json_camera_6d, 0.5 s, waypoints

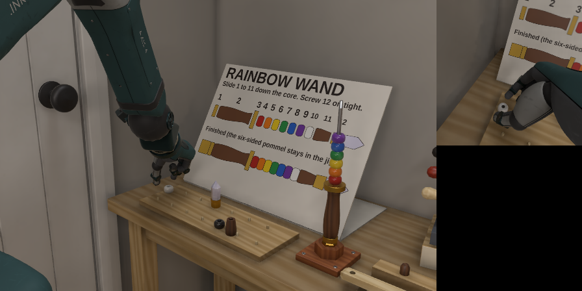R -112 68 1030, -34 71 61, 74 -20 64, 17, tips 16 24 124, 15 69 126, 6 44 75. Camera 434, 0 -95 -31
{"arm": {"position": [-0.112, 0.068, 1.030], "rotation": [-0.583, -0.672, 0.456, 0.738, -0.204, 0.643], "gripper": 0.017, "thumb": [0.016, 0.024, 0.124], "index": [0.015, 0.069, 0.126], "middle": [0.006, 0.044, 0.075]}}

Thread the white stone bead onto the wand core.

{"arm": {"position": [-0.106, 0.085, 1.044], "rotation": [-0.580, -0.674, 0.458, 0.742, -0.205, 0.638], "gripper": 0.017, "thumb": [0.016, 0.024, 0.124], "index": [0.015, 0.069, 0.126], "middle": [0.006, 0.044, 0.075]}}
